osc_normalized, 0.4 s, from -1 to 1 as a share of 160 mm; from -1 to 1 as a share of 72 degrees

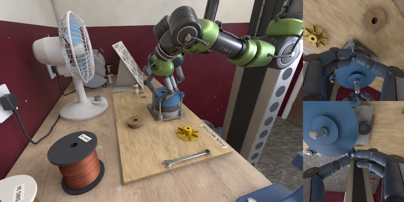R 456 41 110, 0 4 -100, 9 -100 -4, 10, tips 0 -14 128, 12 13 130, -12 13 130. L 557 132 110, 3 -4 -100, 53 -85 5, 10, tips 0 14 129, 12 -13 130, -12 -13 130. Base. Camera 721 562 322, -27 -86 -44, -95 32 -3

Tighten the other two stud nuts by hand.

[0.003, -0.001, 0.002, 0.005, 0.001, 0.027, 0.82, 0.000, -0.034, 0.021, 0.000, 0.025, 0.017, 0.000, 0.026, 0.011, 0.002, 0.001, 0.003, -0.002, 0.003, 0.000, 0.83, 0.000, 0.024, 0.015, 0.000, -0.018, 0.011, 0.000, -0.019, 0.010, 0.000, 0.000, 0.000]
